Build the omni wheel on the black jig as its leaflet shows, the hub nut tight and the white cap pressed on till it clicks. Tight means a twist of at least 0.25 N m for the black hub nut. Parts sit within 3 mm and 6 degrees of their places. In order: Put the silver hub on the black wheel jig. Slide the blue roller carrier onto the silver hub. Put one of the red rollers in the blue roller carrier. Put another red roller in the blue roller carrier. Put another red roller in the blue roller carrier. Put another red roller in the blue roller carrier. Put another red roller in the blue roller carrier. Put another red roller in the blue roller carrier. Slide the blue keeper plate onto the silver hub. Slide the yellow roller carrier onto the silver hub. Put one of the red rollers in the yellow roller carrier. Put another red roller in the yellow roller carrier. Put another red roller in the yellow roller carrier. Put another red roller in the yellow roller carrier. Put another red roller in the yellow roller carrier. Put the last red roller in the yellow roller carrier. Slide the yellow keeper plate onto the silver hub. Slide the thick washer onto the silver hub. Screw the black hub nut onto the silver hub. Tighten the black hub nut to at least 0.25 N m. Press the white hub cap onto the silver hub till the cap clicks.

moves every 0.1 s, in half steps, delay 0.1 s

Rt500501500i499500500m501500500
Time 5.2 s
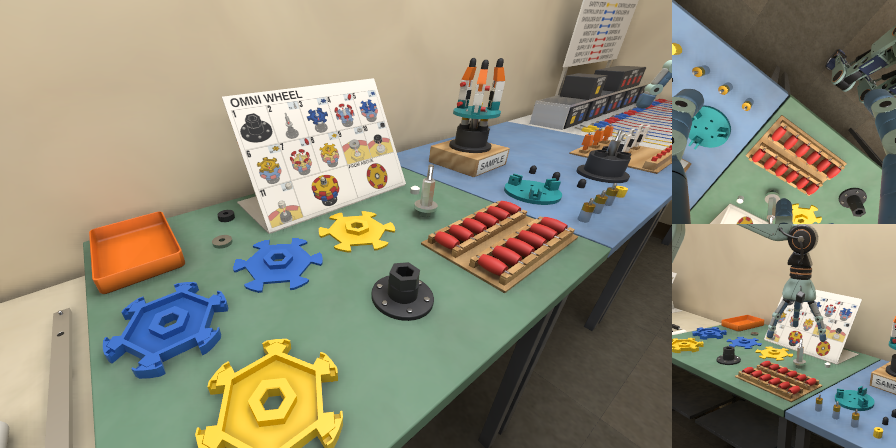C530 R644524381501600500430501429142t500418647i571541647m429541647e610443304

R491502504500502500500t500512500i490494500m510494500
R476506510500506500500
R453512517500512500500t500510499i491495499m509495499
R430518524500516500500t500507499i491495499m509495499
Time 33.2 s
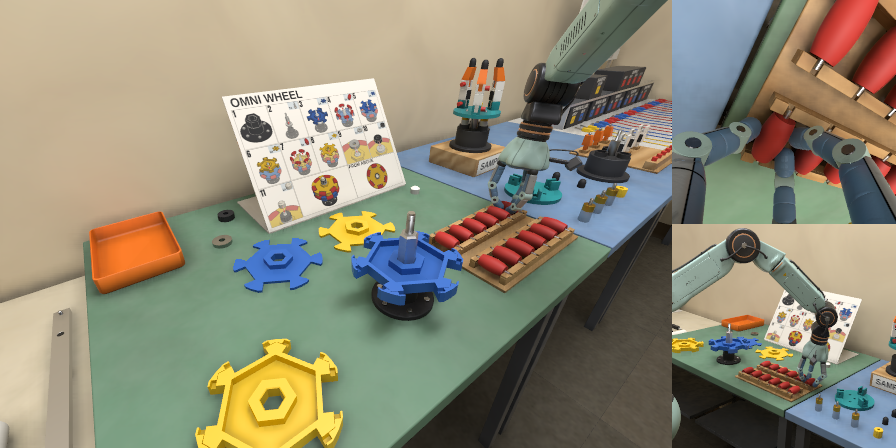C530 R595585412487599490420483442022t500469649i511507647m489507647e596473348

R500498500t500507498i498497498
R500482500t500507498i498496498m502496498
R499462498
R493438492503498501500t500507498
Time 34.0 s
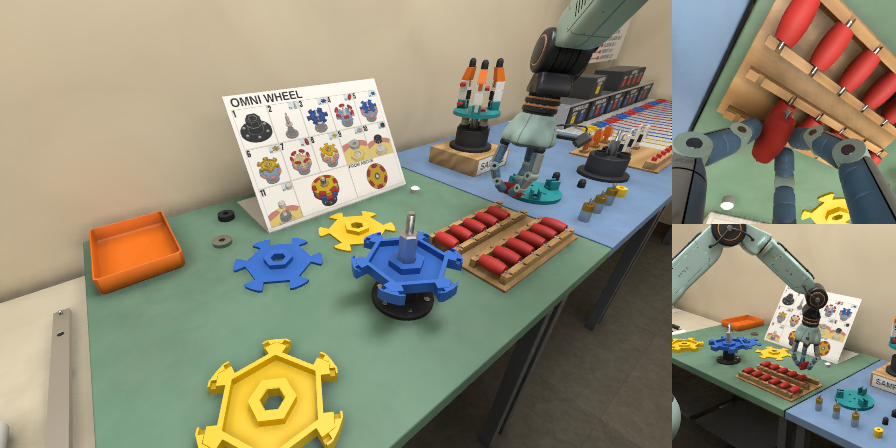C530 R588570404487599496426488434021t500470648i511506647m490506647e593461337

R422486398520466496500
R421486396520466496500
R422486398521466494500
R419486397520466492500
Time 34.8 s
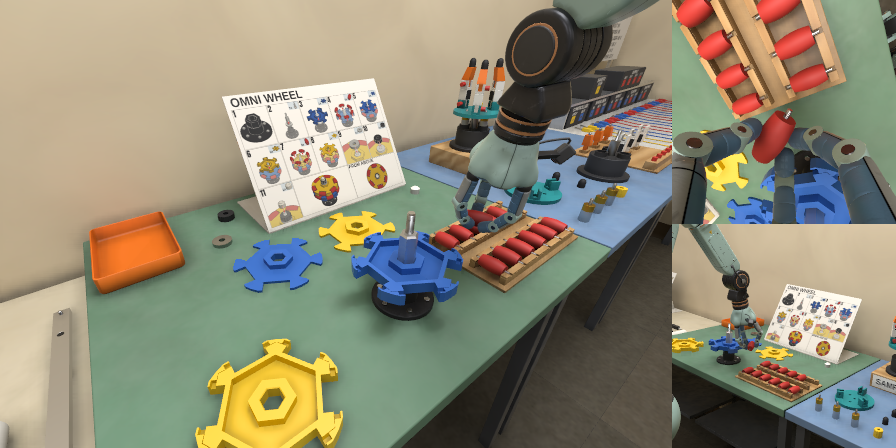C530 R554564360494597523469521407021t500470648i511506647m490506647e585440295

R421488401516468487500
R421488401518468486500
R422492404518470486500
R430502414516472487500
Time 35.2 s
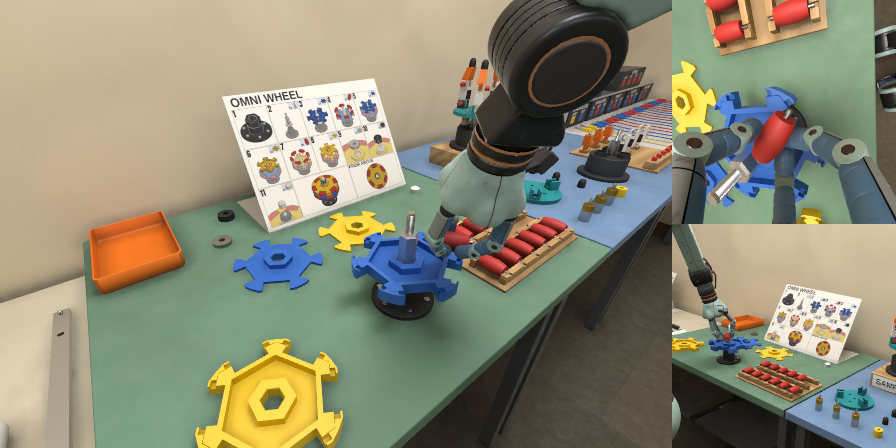C530 R537561338497593536495536407021t500470648i511507647m490506647e588437287

R448516435511480489500
R470530465505488491500
R489536489501496497500
R498522501498500501500
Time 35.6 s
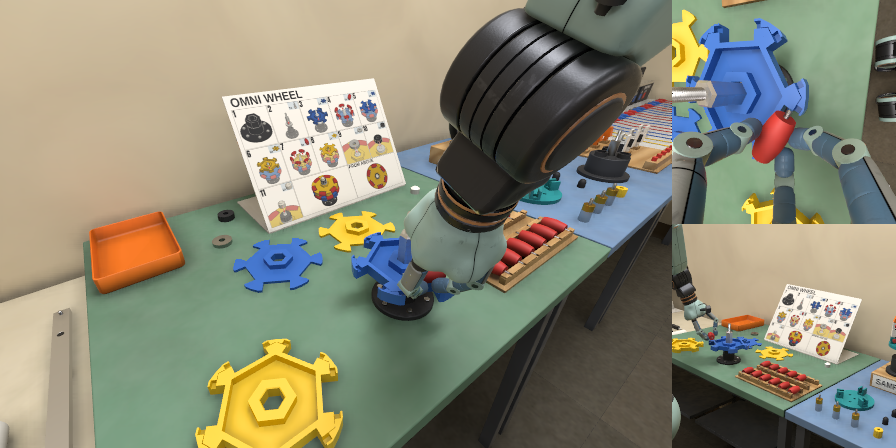C530 R527566326498590543510543410021t500470648i511507647m490506647e578440289

R501506502
hold
hold
R500504500
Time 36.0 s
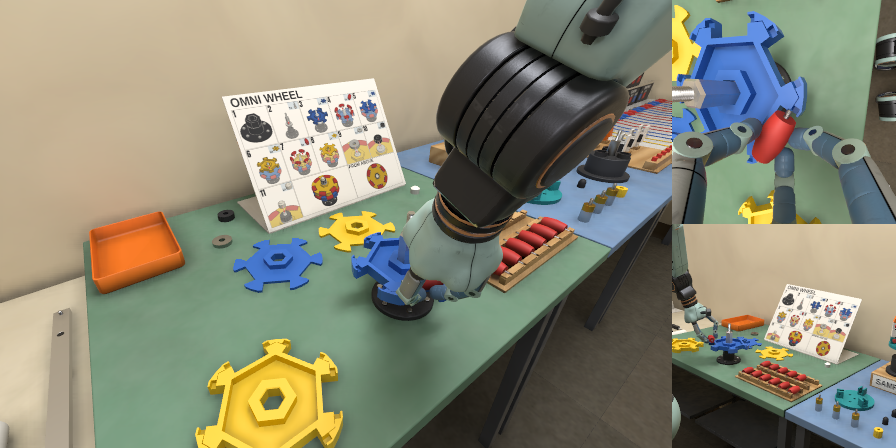C530 R527567327498591542509542410021t500470648i511507647m490506647e578440289

R498506501
R498510501
R500512500501500502500
R500512500
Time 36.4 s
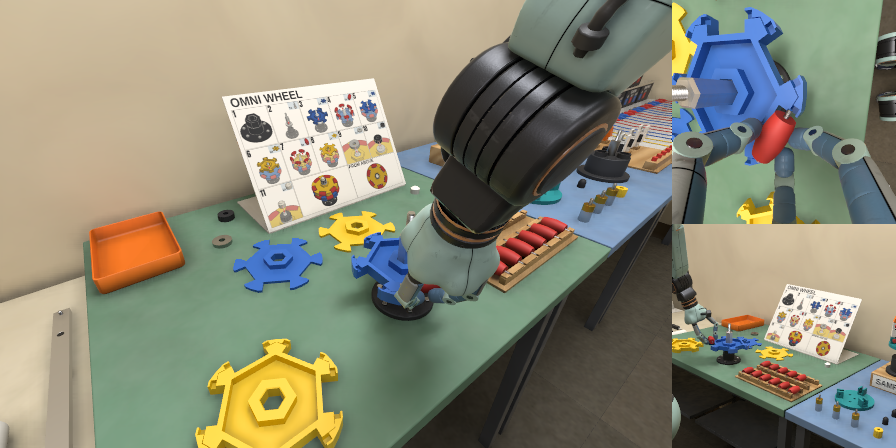C530 R527569327498591542509542410021t500470648i511507647m490506647e576440289

R500512500
R500512500
R500508500
R500504500
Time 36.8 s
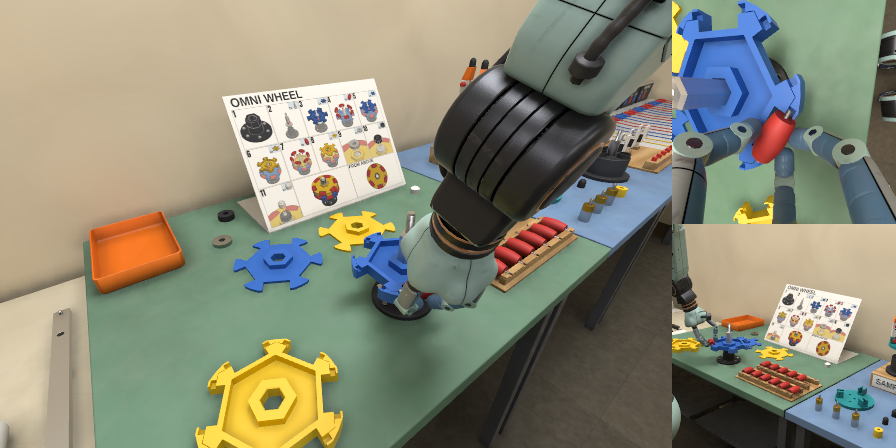C530 R527572327497590543509543410021t500470648i511507647m490506647e574441290

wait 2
Rt500497500i502501500m498501500
Rt500498499
Rt500498499
Rt500498499i502501500m498501500
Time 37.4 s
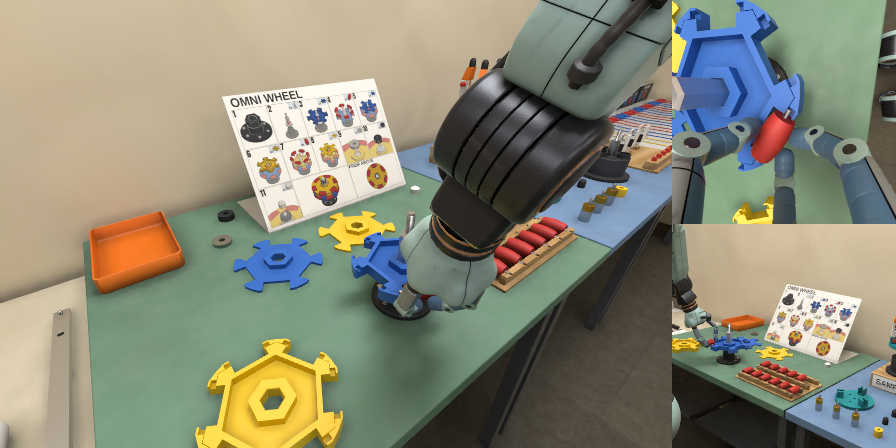C530 R527572327497590542509543410024t500468648i512507647m489507647e573441290

Rt500496500i502501500m498501500
Rt500495500
Rt500494500
Rt500495500
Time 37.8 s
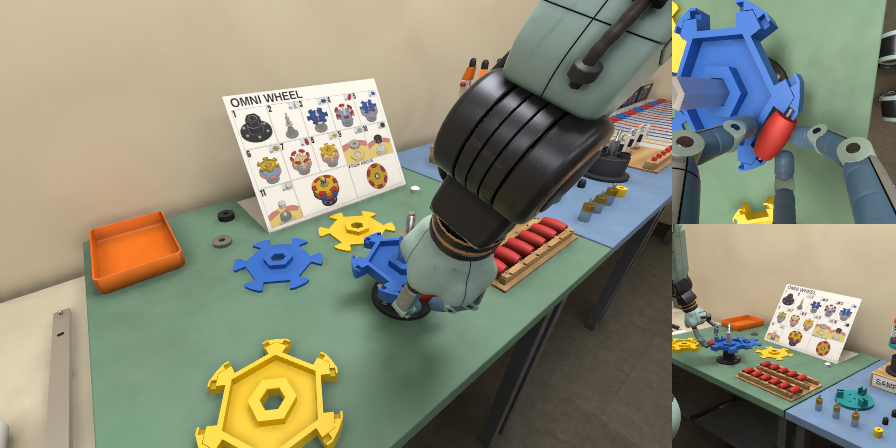C530 R527572327497590543509543410029t500464648i514508647m487508647e573441290

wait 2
Rt500501500
Rt500502500i501500500m499500500
R502498499t500502499
R501490493t500502499
R500478485
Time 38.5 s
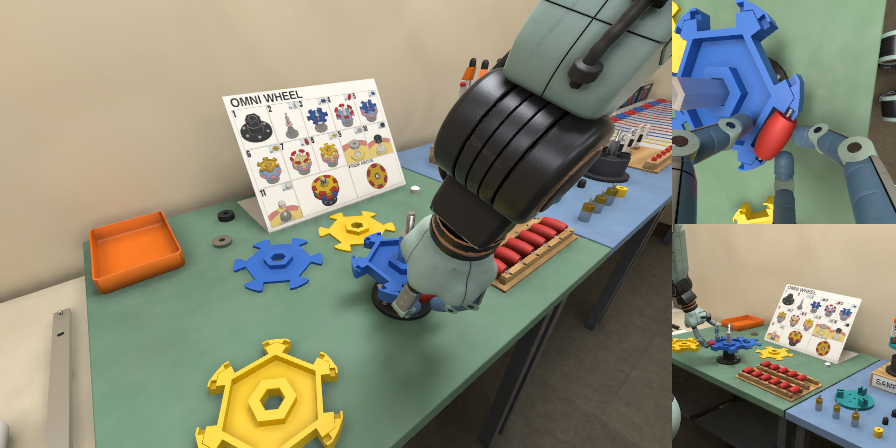C530 R527572327497590543509543410032t500461647i514509647m486508647e574441290

R502458488498502501500
R508442503496504502500
R532452541490514508500
R558474578484526513500
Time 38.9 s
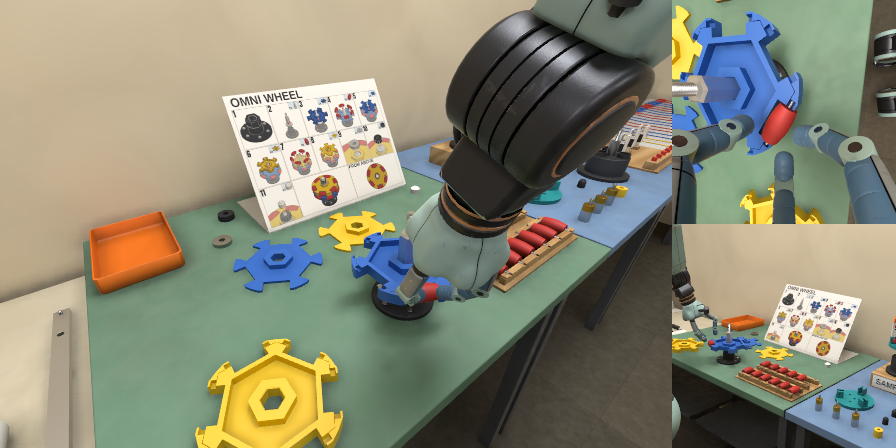C530 R529562326497591541506541409032t500462647i515509647m485508647e586438286

R570490597482532514500
R572496602483534516500
R574498602482534514500
R577498605479534513500
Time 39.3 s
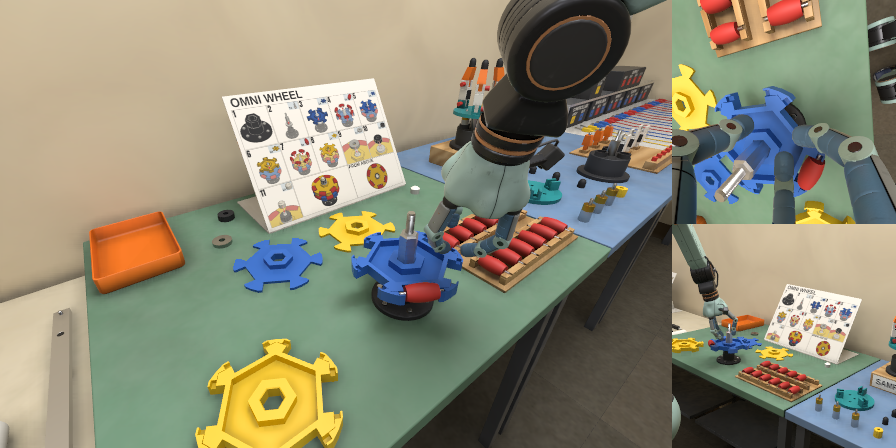C530 R541560343495595530484529406032t500462647i515509647m485508647e590437286

R577500605479534513500
R575502605480536510500
R574502604480536508500
R574502602479534506500
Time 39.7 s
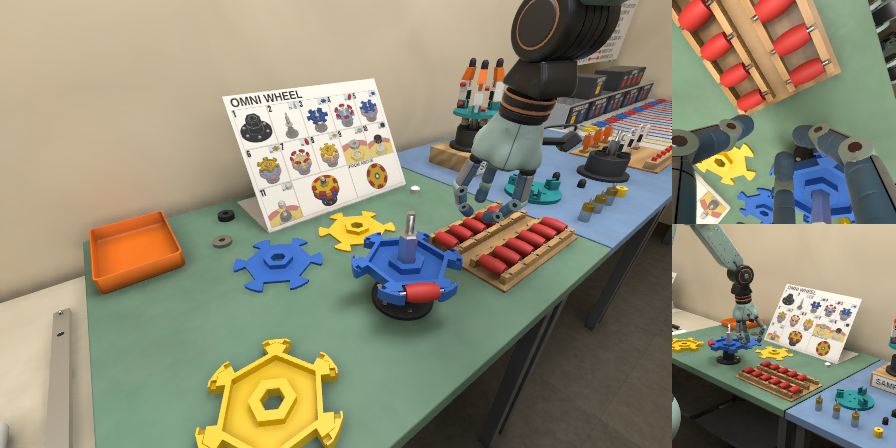C530 R558560366491598516458511410032t500462647i515509647m485508647e586440296

R576502603479536506500
R576502603478536505500
R574502604477534503500
R571506601479534502500
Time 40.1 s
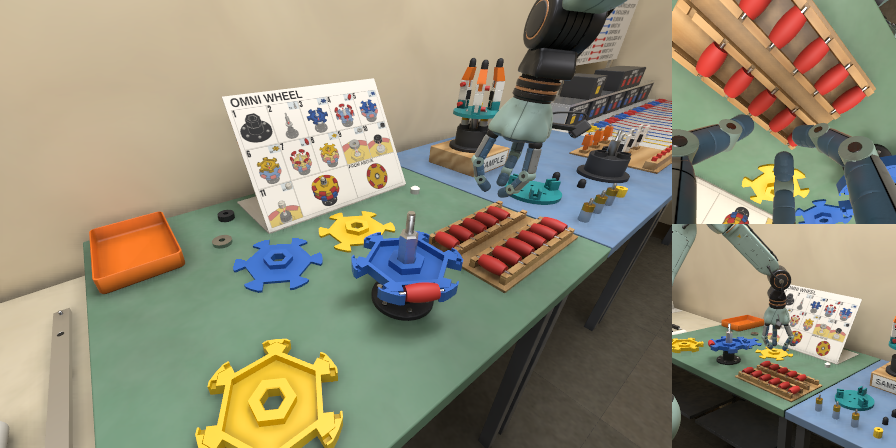C530 R574560387488599502435494424032t500462647i515509647m485508647e587447316

R559530582483528500500
R546550559487520501500
R524552533494512500500
R507540512
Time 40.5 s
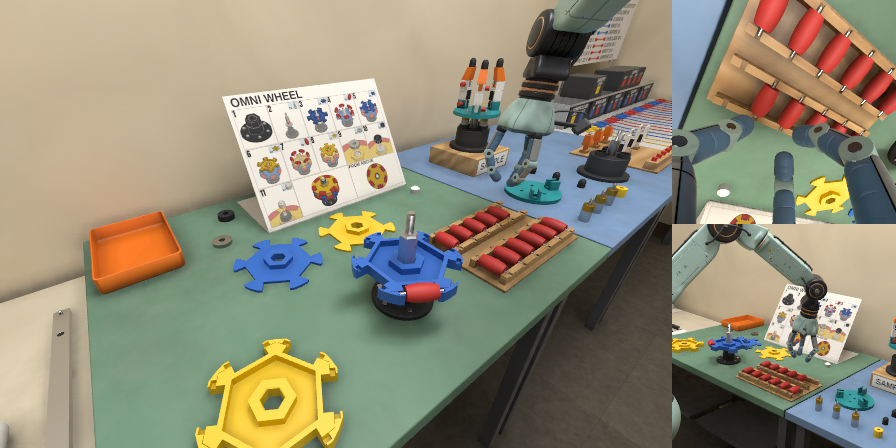C530 R587565405486598490421483441032t500462647i515509647m485508647e592460336

R500524500
hold
hold
hold
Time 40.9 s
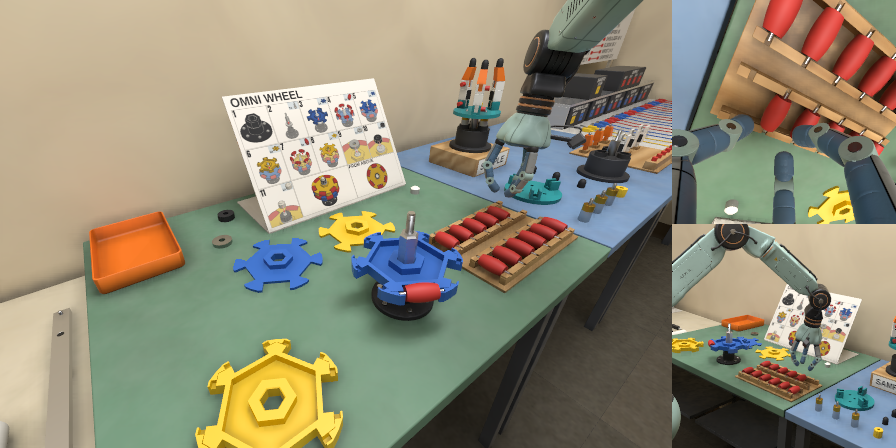C530 R588571407486598490420482442032t500462647i515509647m485508647e593463340

R497518499
R494536496
R491548495
R491552495
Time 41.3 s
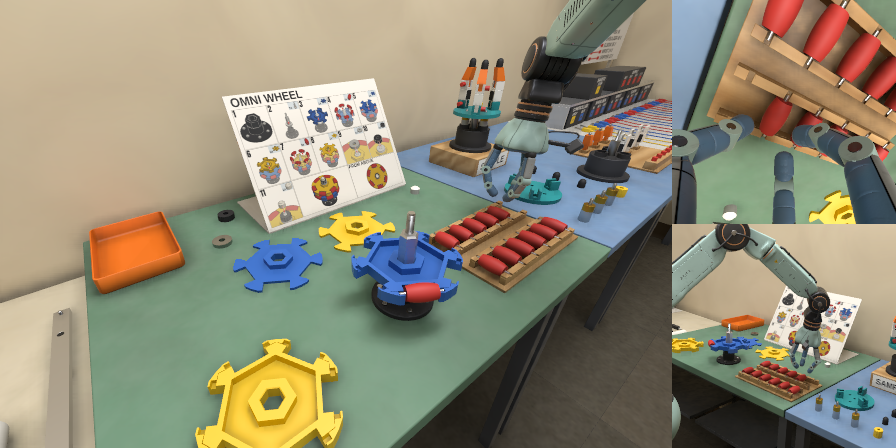C530 R588575406486598490420483442032t500462647i515509647m485508647e592465341

R494542496
R497530497
R497516499
hold
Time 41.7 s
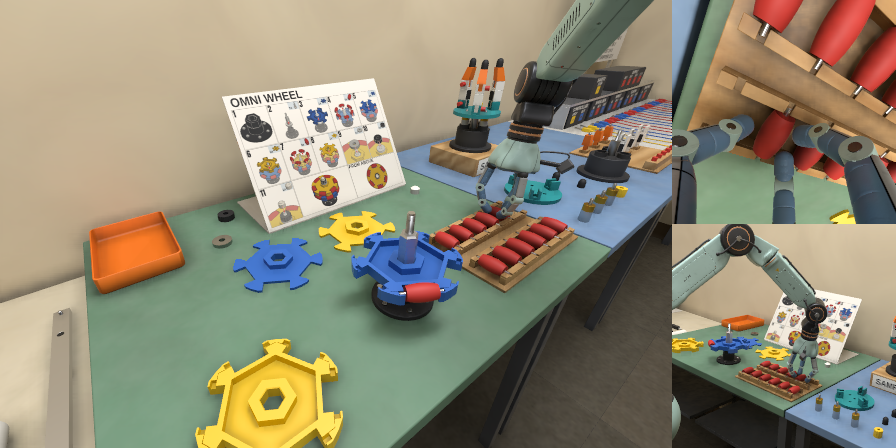C530 R586585405486598490420483442032t500462647i515509647m485508647e592469344

R499500498499500498500
hold
hold
Rt500503500i498499500m502499500
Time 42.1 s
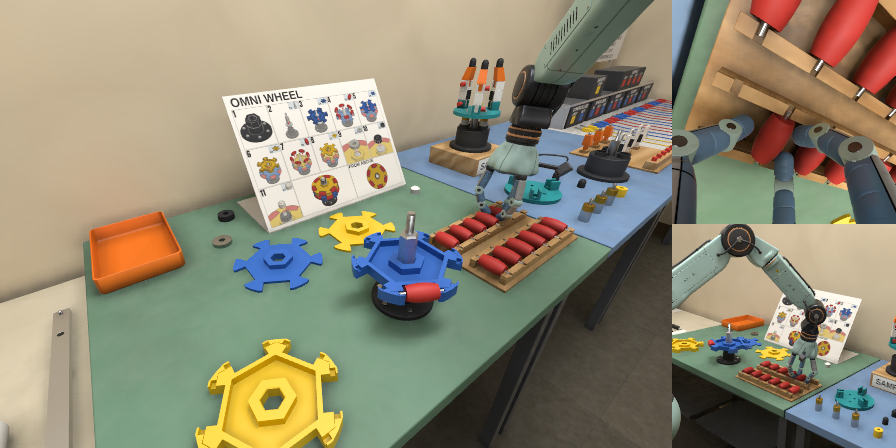C530 R586585405486599490420483442032t500462647i515509647m486508647e591469344

Rt500502501
hold
Rt500502501i498499500m502499500
hold
Rt500503500i498499500m502499500
Rt500504500i498499500m502499500
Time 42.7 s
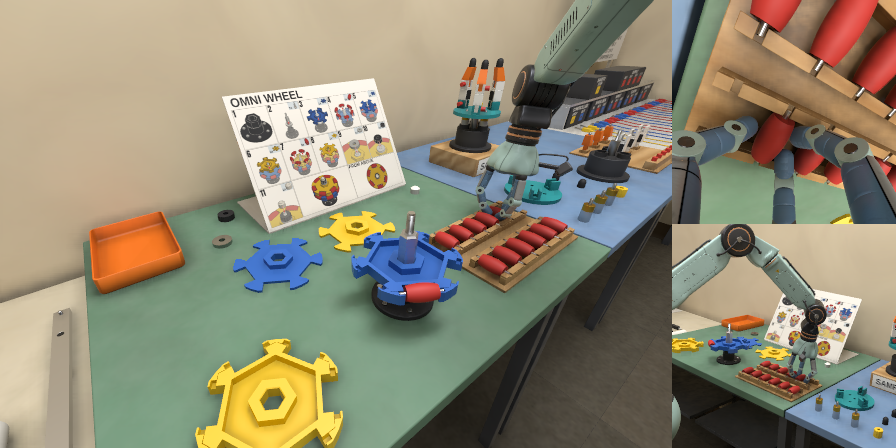C530 R586585405486599490420483442026t500466648i512507647m488507647e591469344

hold
Rt500504500
Ri498499499m502498499
Rt500504500i497498499m503497499
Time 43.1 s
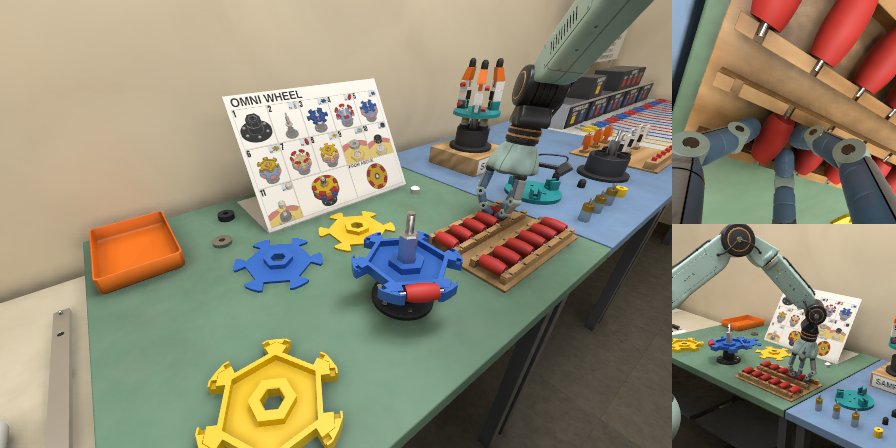C530 R586585405486599490420483442023t500469648i511507647m489507647e591469344

Rt500505499i497497498
R500496500i497496498
R500482500t500507498i498496498m502496498
R501462502m501496499
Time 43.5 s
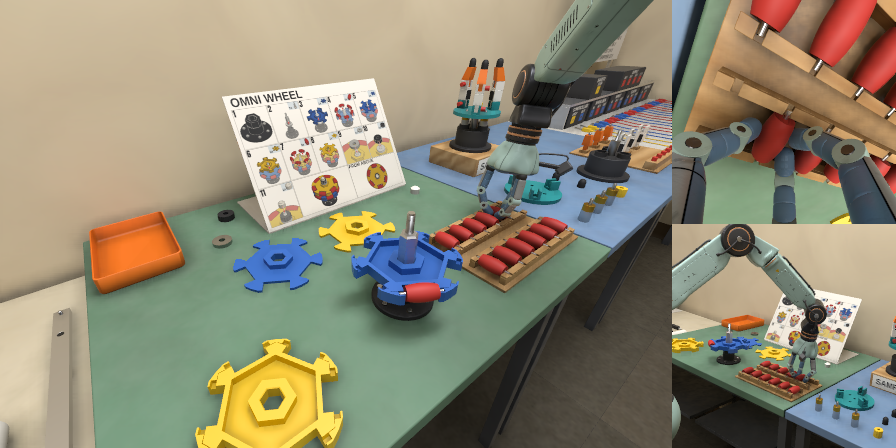C530 R586584405486599490420483442021t500469648i510506647m490507647e591468344

R501436502t500507498
R498410501
R497392497
R491380493502500499500
